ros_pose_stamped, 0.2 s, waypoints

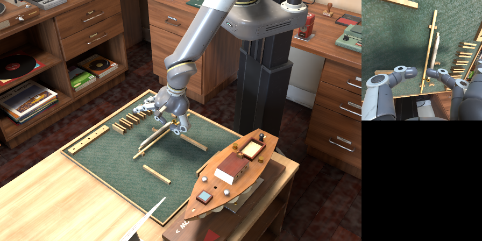R 473 208 909, 10 -20 -97, 45 -86 23, 18, tips 0 -22 158, 30 125 157, 0 19 160, -30 124 157. Base. Camera 888 1158 1806, -34 -69 -64, -89 46 -2
pose: {position: {x: 0.4727, y: 0.2085, z: 0.9093}, orientation: {x: 0.965, y: 0.236, z: 0.027, w: 0.111}}
gripper: {position: 0.0178}
thumb: {thumb_x: 0.0000, thumb_y: -0.0217, thumb_z: 0.1576}
index: {index_x: 0.0303, index_y: 0.1245, index_z: 0.1568}
middle: {middle_x: 0.0000, middle_y: 0.0194, middle_z: 0.1600}
ring: {ring_x: -0.0303, ring_y: 0.1243, ring_z: 0.1571}
base: {forward: 0.0000, left: 0.0000, turn_left: 0.000}

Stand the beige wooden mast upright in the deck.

pose: {position: {x: 0.4693, y: 0.1752, z: 0.8893}, orientation: {x: 0.971, y: 0.201, z: 0.025, w: 0.127}}
gripper: {position: 0.0180}
thumb: {thumb_x: 0.0000, thumb_y: -0.0219, thumb_z: 0.1576}
index: {index_x: 0.0303, index_y: 0.1240, index_z: 0.1574}
middle: {middle_x: 0.0000, middle_y: 0.0190, middle_z: 0.1599}
ring: {ring_x: -0.0303, ring_y: 0.1238, ring_z: 0.1576}
base: {forward: 0.0000, left: 0.0001, turn_left: 0.000}
